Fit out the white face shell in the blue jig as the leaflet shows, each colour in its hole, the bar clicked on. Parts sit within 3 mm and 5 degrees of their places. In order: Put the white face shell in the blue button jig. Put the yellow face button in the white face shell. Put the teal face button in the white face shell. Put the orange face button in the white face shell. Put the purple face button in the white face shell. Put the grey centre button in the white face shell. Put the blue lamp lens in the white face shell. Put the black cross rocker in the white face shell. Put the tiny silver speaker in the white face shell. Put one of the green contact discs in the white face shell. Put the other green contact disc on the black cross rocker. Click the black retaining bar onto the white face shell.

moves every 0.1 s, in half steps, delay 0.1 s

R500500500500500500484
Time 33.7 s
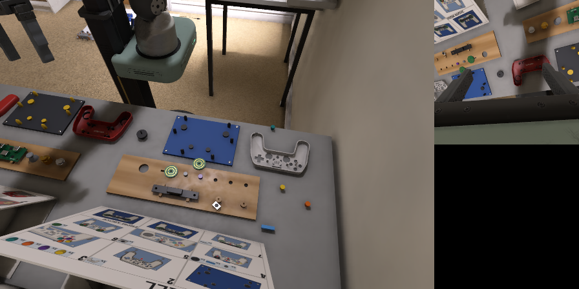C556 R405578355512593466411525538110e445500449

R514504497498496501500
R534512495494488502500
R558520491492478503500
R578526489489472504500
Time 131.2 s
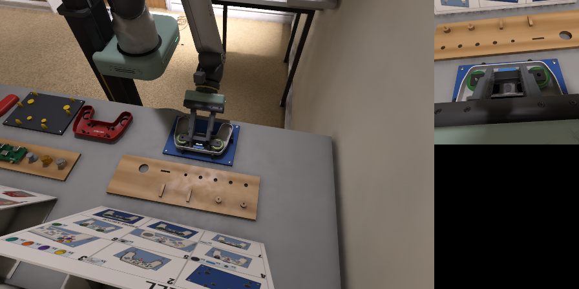C556 R486642351484557419402500519039e469523411

R500510500
R500516500
R500520500
R500524500
hold
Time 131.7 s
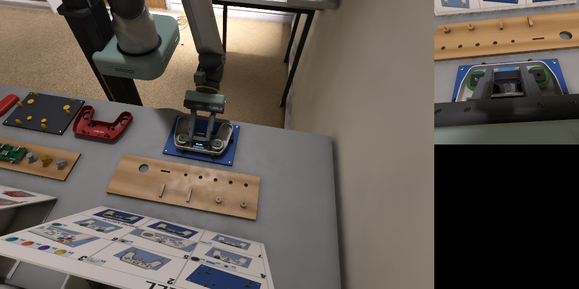C556 R486642351484556418402500519039e470524410

hold
hold
R500512500
R500506500506500500510
R500504500506500500509
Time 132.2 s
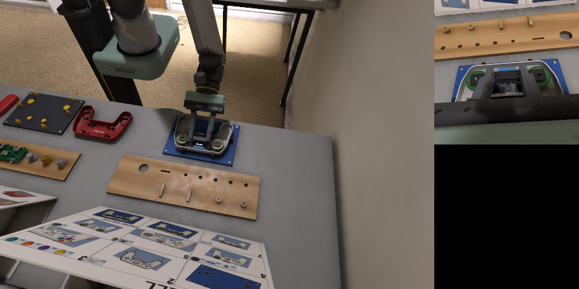C556 R486642351484555418402500519039e470524410

hold
R500502500502500499500
R500502500
hold
R500498500
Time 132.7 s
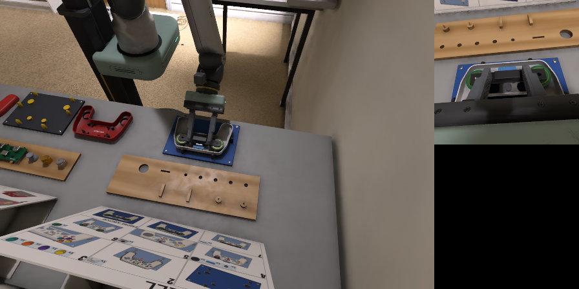C556 R486643351484557420402500519048e469523411

R500482500
R501462502500500500522
R502448512
R504440524
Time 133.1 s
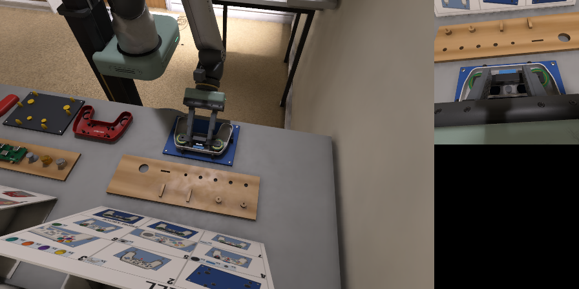C556 R486638351484557420402500519056e467520413

R506430536
R510428543
R508440537
R504458526
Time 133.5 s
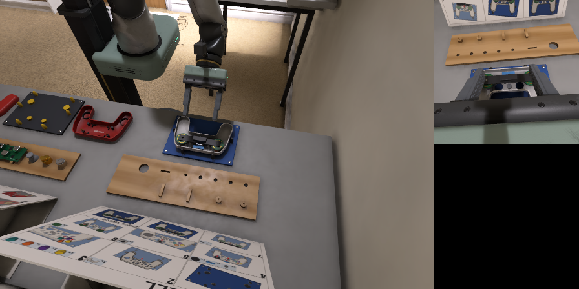C556 R488624359484557420402500519070e458511426

R502478512
hold
R500500500
R500500500
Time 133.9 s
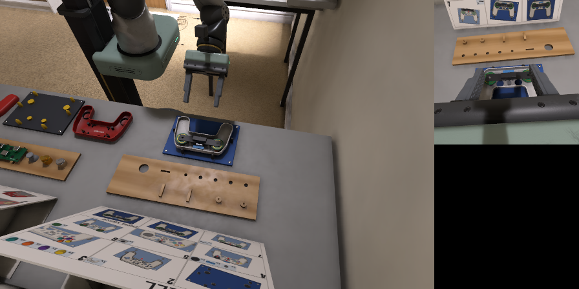C556 R488618362484557420402500519070e455508431

hold
hold
hold
hold
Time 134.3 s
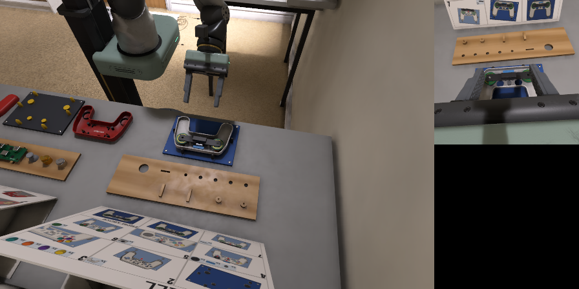C556 R488618362484557420402500519070e455508431

hold
hold
hold
hold
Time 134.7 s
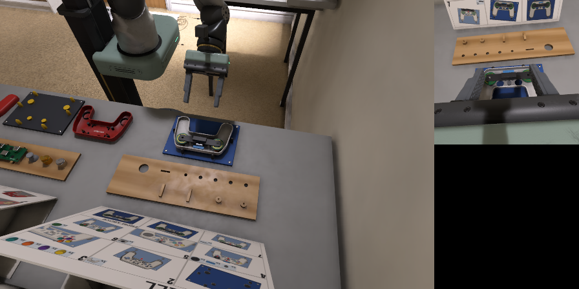C556 R488618362484557420402500519070e455508431

done
